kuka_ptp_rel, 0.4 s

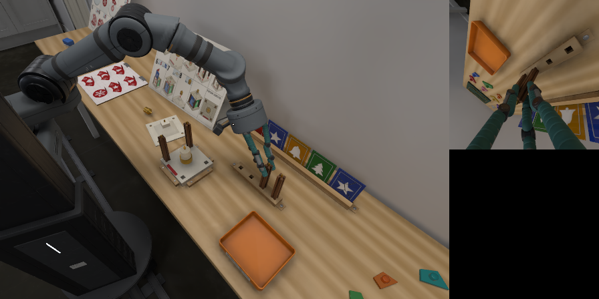R joints 72 39 55 67 -54 48 -26, -218 -649 909, -54 -20 -82, 76 29 -58, 24. Torso joints 730. Base. Camera -571 -370 1490, 60 -25 -76, -36 -93 2

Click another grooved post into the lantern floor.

PTP_REL {A1 0.17, A2 -0.17, A3 0.16, A4 -0.23, A5 0.05, A6 0.07, A7 -0.11}
GRIP(0.4)
